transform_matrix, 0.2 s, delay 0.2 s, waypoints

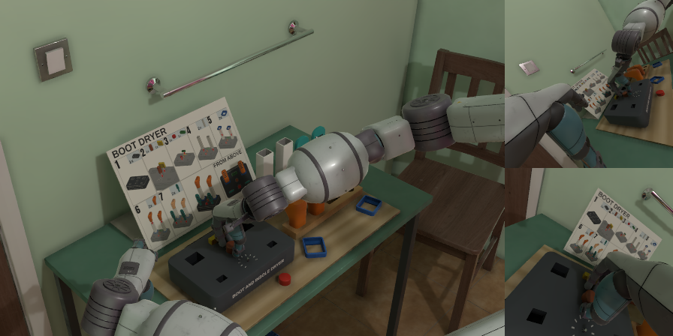R 826 -61 97, 1 -4 -100, 87 -49 2, 31, tips 21 32 153, 30 83 154, 5 84 155. L 867 247 213, 18 -38 -91, -38 82 -42, 119, tips 22 14 152, 30 -130 154, 6 -130 154. Base. Camera 271 1013 1183, 34 -74 -58, -91 -42 0
right matrix: 0.494 0.869 0.006 0.826 0.869 -0.494 -0.039 -0.061 -0.031 0.024 -0.999 0.097; gripper: 0.031; thumb: 0.021 0.032 0.153; index: 0.030 0.083 0.154; middle: 0.005 0.084 0.155
left matrix: -0.907 -0.380 0.180 0.867 -0.420 0.824 -0.380 0.247 -0.004 -0.421 -0.907 0.213; gripper: 0.119; thumb: 0.022 0.014 0.152; index: 0.030 -0.130 0.154; middle: 0.006 -0.130 0.154
base: 0.000 0.000 0.000

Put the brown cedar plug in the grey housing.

right matrix: 0.494 0.869 0.009 0.827 0.869 -0.494 -0.039 -0.061 -0.029 0.027 -0.999 0.107; thumb: 0.022 0.033 0.153; index: 0.030 0.084 0.154
left matrix: -0.908 -0.380 0.180 0.866 -0.420 0.824 -0.380 0.247 -0.004 -0.421 -0.907 0.213
